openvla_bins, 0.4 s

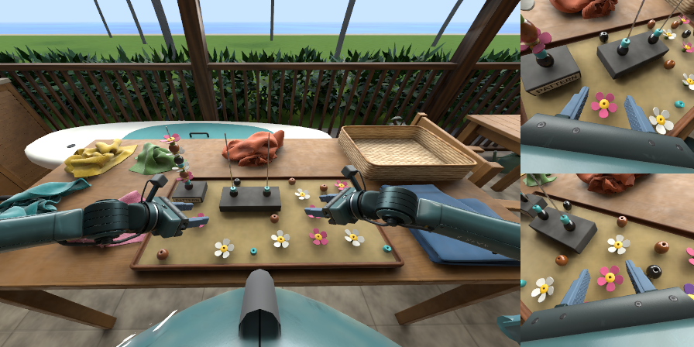R 172 95 528, -48 15 87, 76 -43 49, 65. L -186 116 503, 47 14 87, 77 42 -48, 65. Base. Head 0 41. Camera 483, 0 -75 -66

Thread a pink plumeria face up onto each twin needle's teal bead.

128 140 138 128 128 128 143 129 140 139 128 128 128 141 128 128 128 128 128
